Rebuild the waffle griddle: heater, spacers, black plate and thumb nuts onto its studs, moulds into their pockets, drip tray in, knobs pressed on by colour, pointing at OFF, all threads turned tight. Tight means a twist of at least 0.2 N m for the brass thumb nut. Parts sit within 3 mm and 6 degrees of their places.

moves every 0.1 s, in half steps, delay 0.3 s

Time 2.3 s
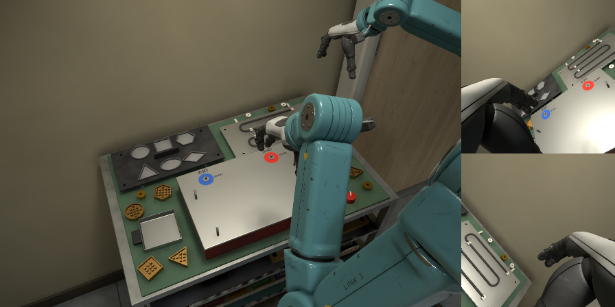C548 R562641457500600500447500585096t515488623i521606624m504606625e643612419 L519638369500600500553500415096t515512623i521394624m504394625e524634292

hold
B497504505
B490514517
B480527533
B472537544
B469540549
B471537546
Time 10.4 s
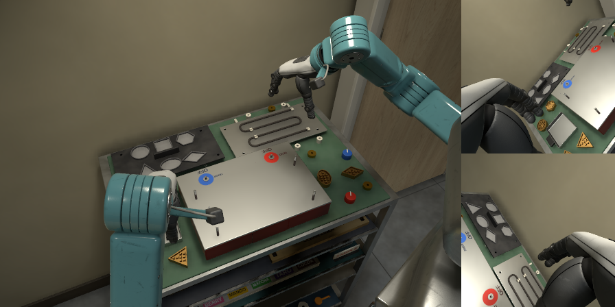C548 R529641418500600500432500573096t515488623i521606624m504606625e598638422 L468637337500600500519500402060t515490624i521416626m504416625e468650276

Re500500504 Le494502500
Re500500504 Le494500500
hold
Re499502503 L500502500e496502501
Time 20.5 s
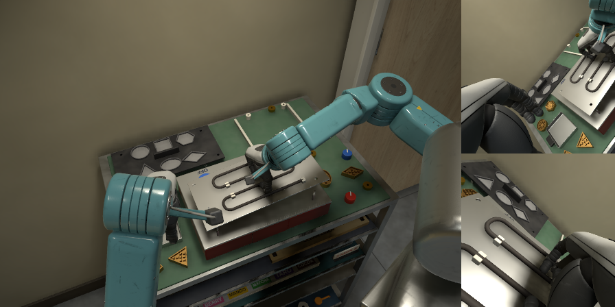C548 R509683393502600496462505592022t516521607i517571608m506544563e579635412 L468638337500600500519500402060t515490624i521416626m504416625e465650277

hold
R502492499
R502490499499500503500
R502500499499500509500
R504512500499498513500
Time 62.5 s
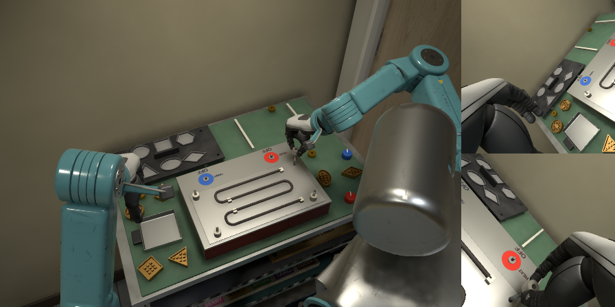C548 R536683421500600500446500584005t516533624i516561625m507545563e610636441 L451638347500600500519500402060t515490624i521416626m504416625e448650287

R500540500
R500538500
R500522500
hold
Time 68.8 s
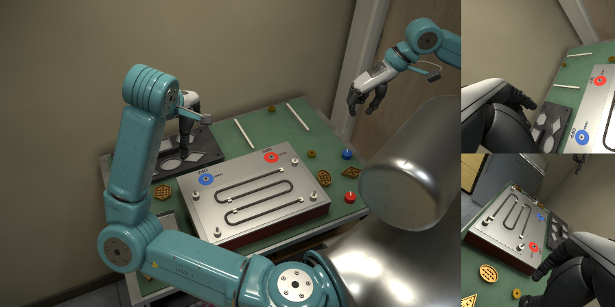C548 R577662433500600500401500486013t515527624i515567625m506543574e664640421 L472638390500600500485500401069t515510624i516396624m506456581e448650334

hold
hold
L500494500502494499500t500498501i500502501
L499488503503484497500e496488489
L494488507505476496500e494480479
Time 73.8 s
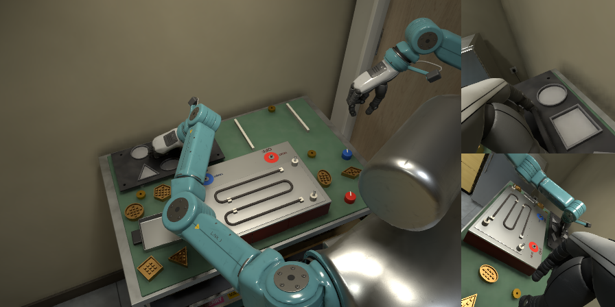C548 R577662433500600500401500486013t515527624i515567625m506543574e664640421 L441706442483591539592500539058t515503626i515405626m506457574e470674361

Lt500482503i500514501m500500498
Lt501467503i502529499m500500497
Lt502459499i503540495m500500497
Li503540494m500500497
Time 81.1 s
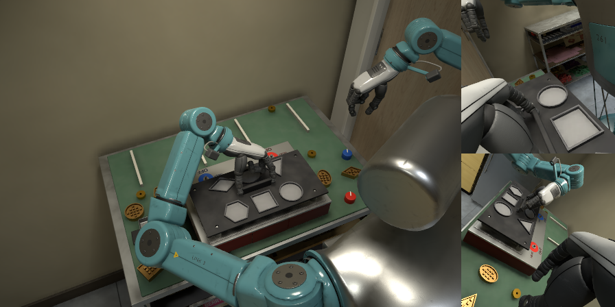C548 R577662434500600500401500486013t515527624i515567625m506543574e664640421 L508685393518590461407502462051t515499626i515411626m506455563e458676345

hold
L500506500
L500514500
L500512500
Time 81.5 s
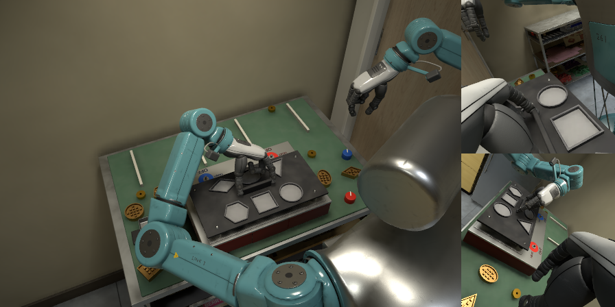C548 R577662434500600500401500486013t515527624i515567625m506543574e664640421 L508686393518590461407502462051t515499626i515411626m506455563e458676345

hold
hold
hold
R503494492500498500500t500494500i500506500 L502500499t501481501i501520499
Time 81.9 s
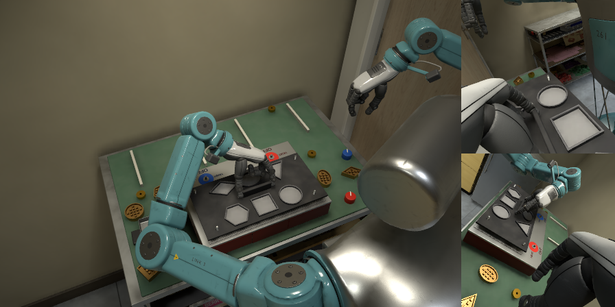C548 R577662434500600500401500486013t515527624i515567625m506543574e664640421 L508689393518590461407503462051t515499626i515411626m506455563e458677344

R508490486t500490500i500510500 Lt501500500i500501500
R510502481500498500500t500491500 Lt500501500i500499500
R510518481500498500500i500505500 Lt500501500i500498500
R508528482500498500500 Lt500501500i500498500
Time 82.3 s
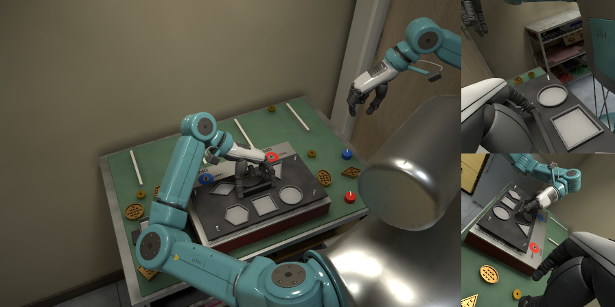C548 R578661433500600500401500485017t515524624i515569625m506544574e664640421 L509689393518590461407503462052t515500626i515411626m506455563e458677344

R510532481500498500500 L500498500
R512544476500498500500 L500484500
R516556470500498500500 L497466499
R520572462500496500500 L495452498503492503500
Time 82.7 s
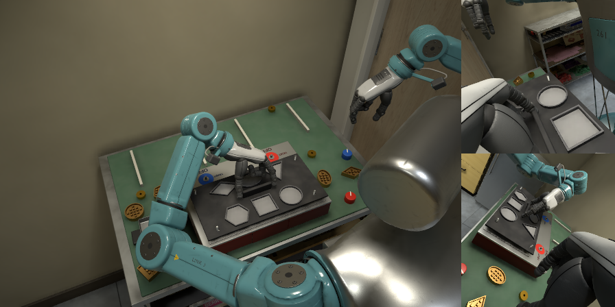C548 R580665429500600500401500484027t515517624i515576625m506544574e667641419 L509689393518590461407503462056t514503625i515408626m506455563e458677344

R523582455500496500500 L490446491509482507500i500498500m500500502
R525588452500496500500e538524470 L474446482512476510500t500501500i500495500m500501506
R523588455500496500500 L458448473513476512500i501495500m500502507
R517586461500496500500 L447452467513476512500t501502499i501496500m500501507
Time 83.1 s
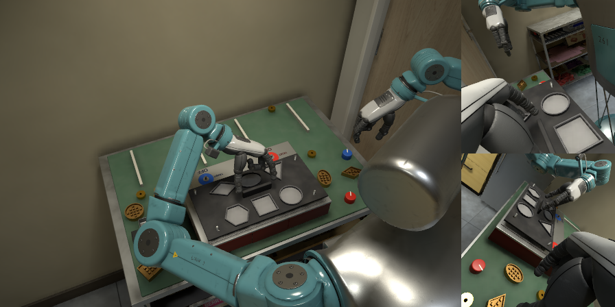C548 R583678422500600500402500482028t515517624i515576625m506544574e673646416 L508681392518591464409502459056t514503625i515407626m506455563e457675345

R515582471500496500500 L442456466513474512500t501502499m500500505
R507566485500496500500 L439458463514474514500i500499500m500499504
R502546495 L441458463514474514500
R500522500 L447462467511476513500t500501500
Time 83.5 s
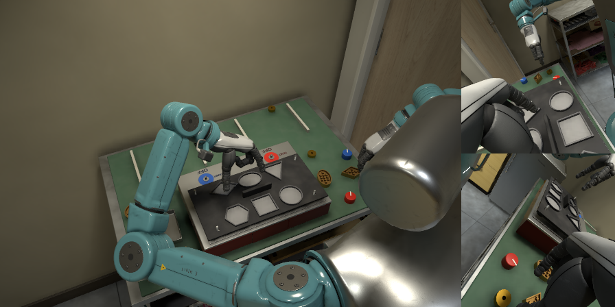C548 R587694414500600500402500480028t515517624i515576625m506544574e681652410 L500672388516595475417499445059t515504625i515402626m506457570e451668336

L453468471510480509500
L457474476508482510500
L461482476508482510500
L466492479510480509500
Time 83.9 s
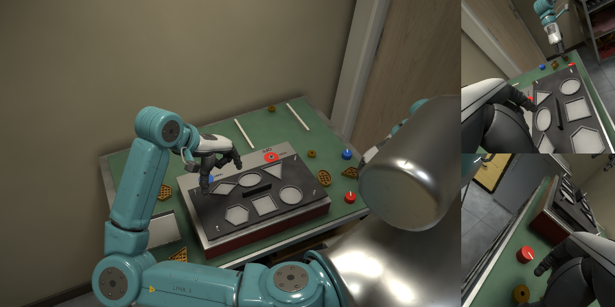C548 R589705412500600500402500478028t515517624i515576625m506544574e682656409 L487662380510599488430498429062t515506624i515401626m506456574e446662322

L474502482510480509500
L485510489510484509500
L494514496507488506500
L497510499503494503500
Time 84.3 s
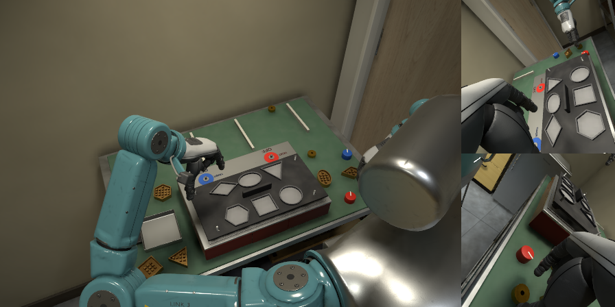C548 R589705412500600500402500478028t515517624i515576625m506544574e682656409 L479659376504600496441499419062t515506624i515401626m506456574e444659311

hold
hold
hold
R500516500t500506500i500495500
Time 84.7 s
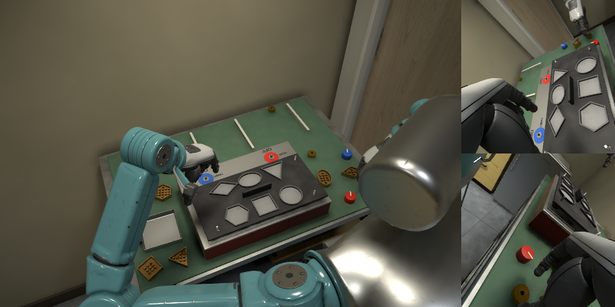C548 R589705412500600500402500478028t515517624i515576625m506544574e682656409 L477662375500600500447500415062t515506624i515401626m506456574e444658304

R498530501
R499534503i500495500
R501526502t500504500i500495500
R502518499t500504500i500495500
R500510500t500504500i500495500
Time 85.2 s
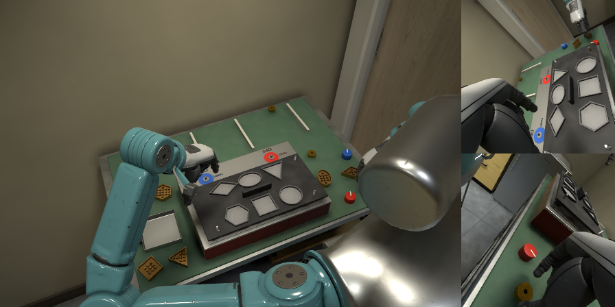C548 R588708412500600500402500478022t515521624i515573625m506544574e682657409 L477662375500600500447500415062t515506624i515401626m506456574e444658304

Rt500504500i500495500
R500500500t500504500i500495500
Rt500504500i500495500
Rt500501499i500498499
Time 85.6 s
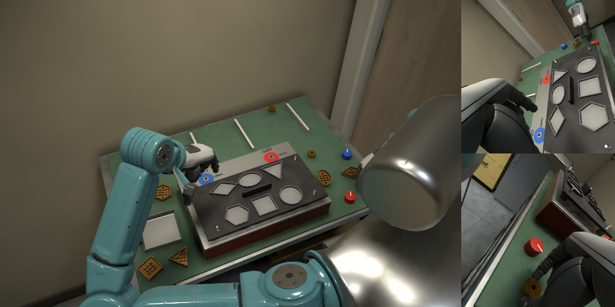C548 R588712412500600500402500478015t515525624i515568625m506544574e682658409 L477662375500600500447500415062t515506624i515401626m506456574e444658304

Rt500506498i501493498m500500499
Rt501511497i502489497m500500497
R500496500t501513496i502488496
R500482500t501513497m500500497
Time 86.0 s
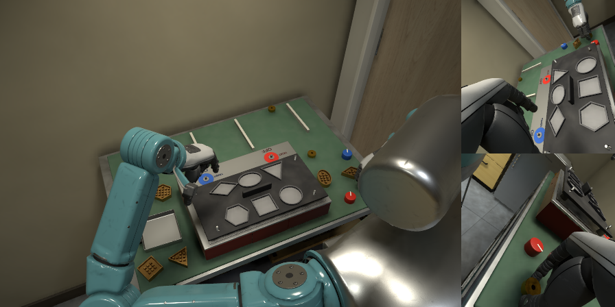C548 R588712412500600500402500478012t515527625i515565626m506544574e682658409 L477662375500600500447500415062t515506624i515401626m506456574e444658304

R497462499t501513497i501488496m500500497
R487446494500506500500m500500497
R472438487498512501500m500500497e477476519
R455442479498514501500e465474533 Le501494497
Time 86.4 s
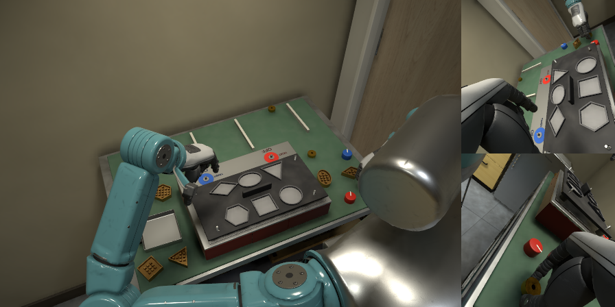C548 R588711412500600500402500478010t515528624i516563625m506544571e682658409 L477662375500600500447500415062t515506624i515401626m506456574e444658304

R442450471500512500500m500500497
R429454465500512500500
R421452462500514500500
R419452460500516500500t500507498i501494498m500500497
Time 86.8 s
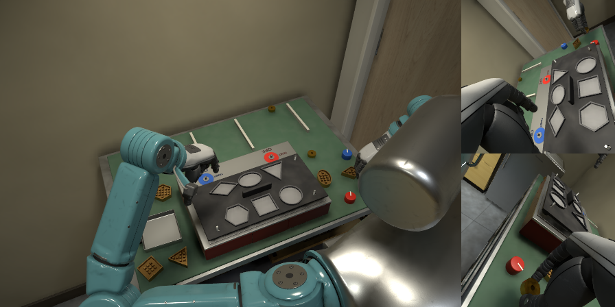C548 R583699409500600500401500485010t515528624i515563625m506544568e678653413 L477662375500600500447500415062t515506624i515401626m506456574e444658303

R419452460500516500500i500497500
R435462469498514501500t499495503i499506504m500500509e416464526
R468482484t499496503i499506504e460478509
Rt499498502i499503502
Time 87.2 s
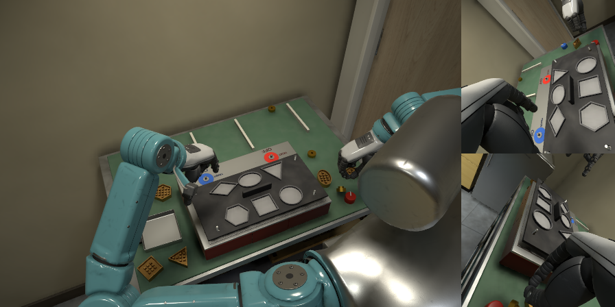C548 R567689402501600500400501494000t516540621i517553622m506544565e660648424 L477662375500600500447500415062t515506624i515401626m506456574e444657303

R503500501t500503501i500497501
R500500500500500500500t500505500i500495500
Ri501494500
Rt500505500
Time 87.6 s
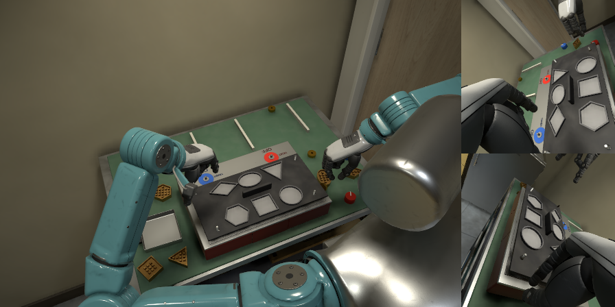C548 R559684397501600499400501501000t515536624i516558626m506543573e649643427 L477662375500600500447500415062t515506624i515401626m506456574e444657303

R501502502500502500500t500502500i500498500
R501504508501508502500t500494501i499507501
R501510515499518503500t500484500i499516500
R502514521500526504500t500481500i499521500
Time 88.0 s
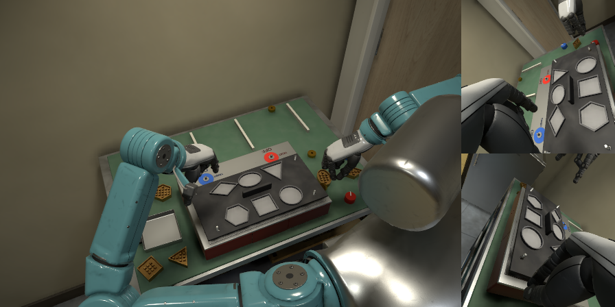C548 R559684397501600499400501501000t515540624i516553626m506544574e649643427 L477662375500600500447500415062t515506624i515401626m506456574e444657303

R503518525500532504500t500485499
R501520525500536506500i500509498
R500522523500538506500
R498524522500538506500
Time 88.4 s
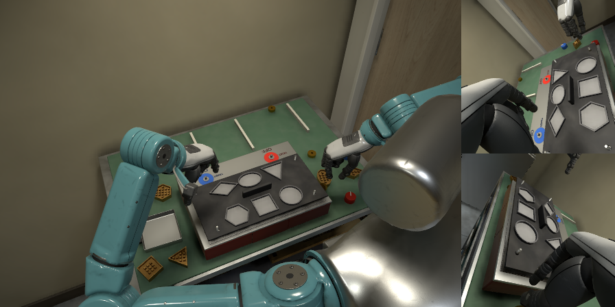C548 R559686400499600499401499512010t515529625i516564627m506544574e651644427 L477662375500600500447500415062t515506624i515401626m506456574e444657303

R497524520500536506500
R496524519500536506500
R496524517500538504500e479512508
R494526513500538504500e471512509
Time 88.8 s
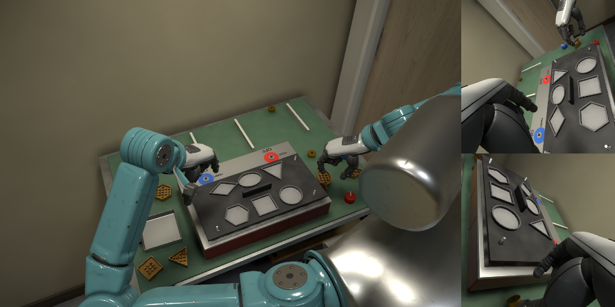C548 R559690405494600500408495538023t515521624i516573625m506544574e651647427 L477662375500600500447500415062t515506624i515401626m506456574e444657303

R493526509500536506500e467518508
R494526507500534506500e464522507
R496528506500528504500
R497532503
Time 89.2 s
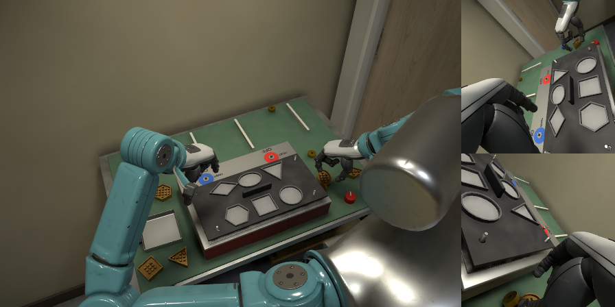C548 R558695409491600501420492559023t515521624i516573625m506544574e647650428 L477661375500600500447500415062t515506624i515401626m506456574e444657303

R498530501500506500500
R500516500
hold
hold
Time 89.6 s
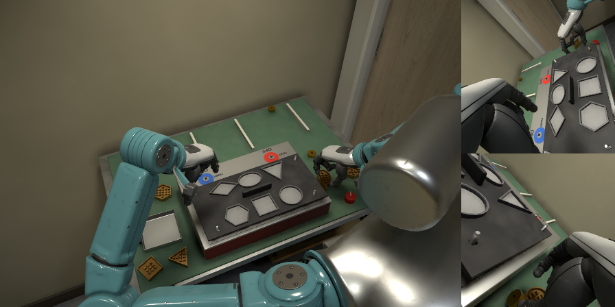C548 R557702410488599504435489575023t515521624i516573625m506544574e641655429 L477662375500600500447500415062t515506624i515401626m506456574e444657303

R500512500500498500500
R500526500
R500532500
R499528498
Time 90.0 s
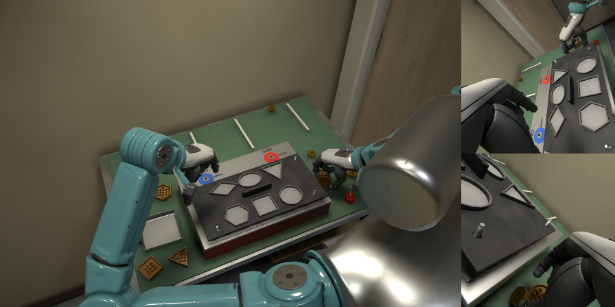C548 R557704410488599504436489576023t515521624i516573625m506544574e641657429 L477662375500600500447500415062t515506624i515401626m506456574e444657303

R499520498
R500514500
hold
hold
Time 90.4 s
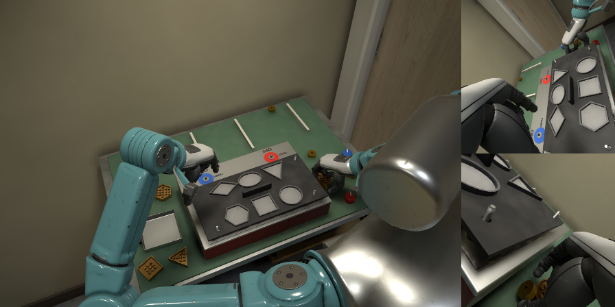C548 R557709410488599504435489576023t515521624i516573625m506544574e641661429 L477662375500600500447500415062t515506624i515401626m506456574e444657303

R500502500
hold
Rt500503500i499499500
Rt500505500i499497500
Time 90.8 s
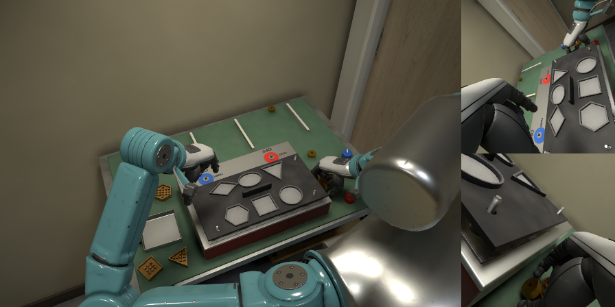C548 R556711410488599504435489576023t515521624i516573625m506544574e641662429 L477662375500600500447500415062t515506624i515401626m506456574e444657303

Rt500505500
Rt500504500i500497500
Rt500504500i500496500
hold
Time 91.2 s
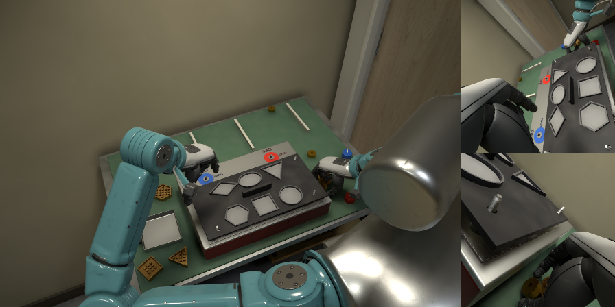C548 R556711410488599504435489576021t515523624i515573625m506544574e641662429 L477662375500600500447500415062t515506624i515401626m506456574e444657303

Rt500503500i500497500
Rt500503500i500497500
Rt500504500i500496500
Rt500499500i500501500
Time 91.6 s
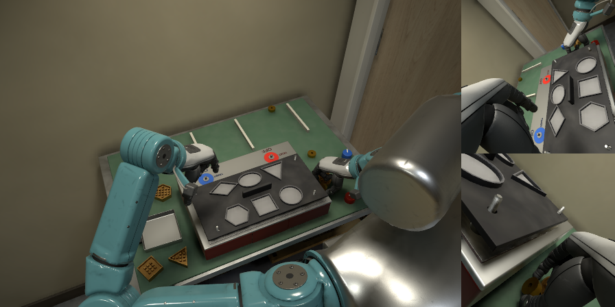C548 R556711410488599504435489576013t515528624i515568625m506544574e641662429 L477662375500600500447500415062t515506624i515401626m506456574e444657303

Rt500504499i501496499m500500499
Rt500509498i501491498m500500497
Rt501512496i502488497
Rm500500497
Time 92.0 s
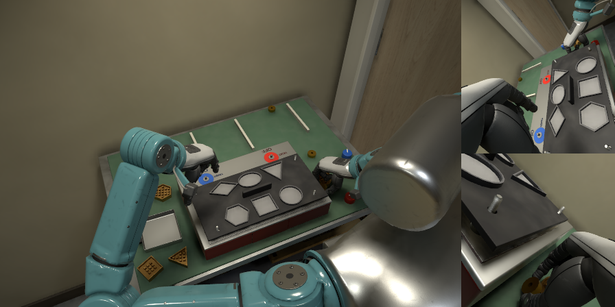C548 R556711410488599504435489576012t515529624i515568625m506544574e641662429 L477662375500600500447500415062t515506624i515401626m506456574e444657303

Rt501513496i502488497m500500497
Rt501512497m500500497
Rm500500497
R500496500m500500497
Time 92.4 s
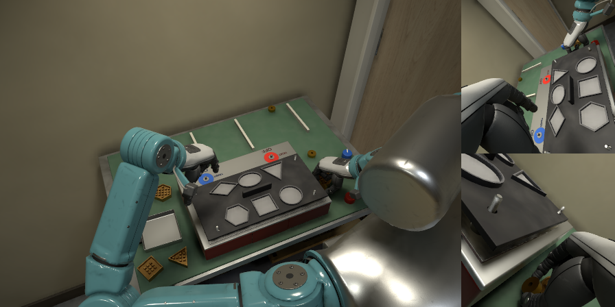C548 R556711410488599504435489576009t515531624i516566625m507544571e641662429 L477662375500600500447500415062t515506624i515401626m506456574e444657303

R499478498e497480503
R499460496498500501500m500500497e500468504
R502448499488496509500e528468496
R507446502478494515500m500500497
R510444503471492520500
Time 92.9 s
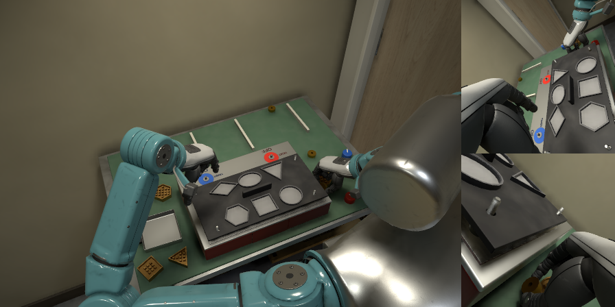C548 R556710410488599503435489576009t515531624i516566625m507544567e641661429 L477662375500600500447500415062t515506624i515401626m506456574e444657303

R508444503470492522500
R504446500470492522500
R504452499470492522500
R500458494468492523500
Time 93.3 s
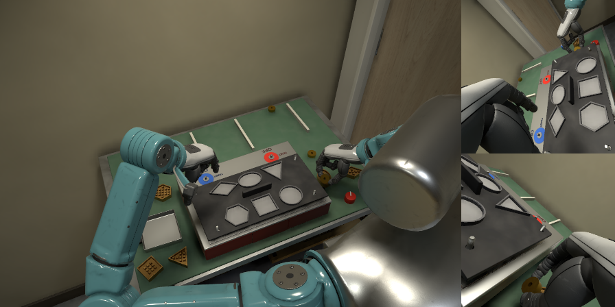C548 R557698409479597490433494574009t515531624i516566625m507544564e651655427 L477662375500600500447500415062t515506624i515401626m506456574e444657303

R496464491468492523500
R490470485470492522500
R486478480470492522500
R482486475470492522500e510514494
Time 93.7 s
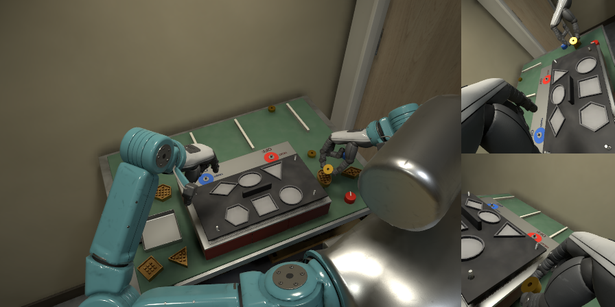C548 R557689408467589470430498572009t515531624i516566625m507544563e663654422 L477662375500600500447500415062t515506624i515401626m506456574e444657303

R480492471468492523500
R475498467470492522500
R470502462470492522500
R470506462471492520500
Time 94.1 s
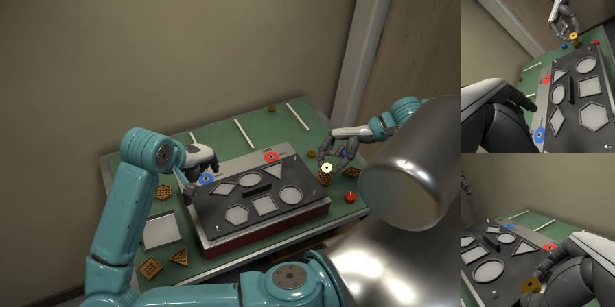C548 R554682403455572447426503567009t515531624i516566625m507544563e667657420 L477662375500600500447500415062t515506624i515401626m506456574e444657303

R475508467475494518500
R483514479485496512500
R491518488493498505500
R498514494t502512497m500501499
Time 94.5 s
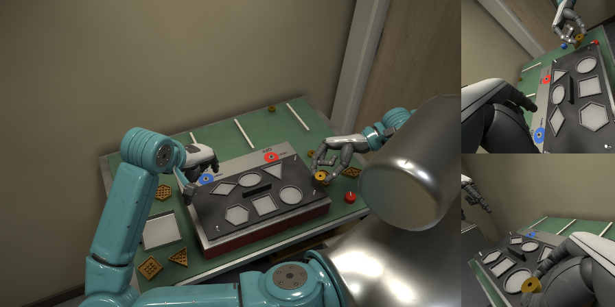C548 R548681395449550430421505561009t515531624i516566625m507544563e664664421 L477662375500600500447500415062t515506624i515401626m506456574e444657303

R499506498498500501500
hold
R500500500
hold
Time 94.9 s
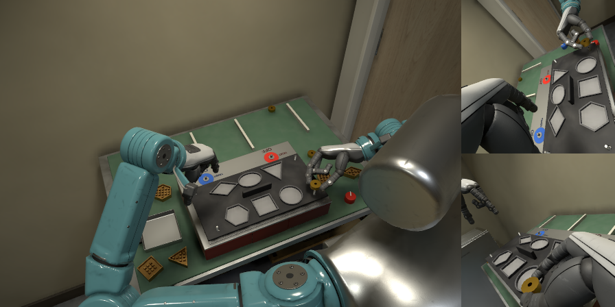C548 R546684392448542426420505559009t515531624i516566625m507544563e663668421 L477662375500600500447500415062t515506624i515401626m506456574e444657303

R502504499503500503500
R504508500506500504500
R504514500504500505500
R503516501
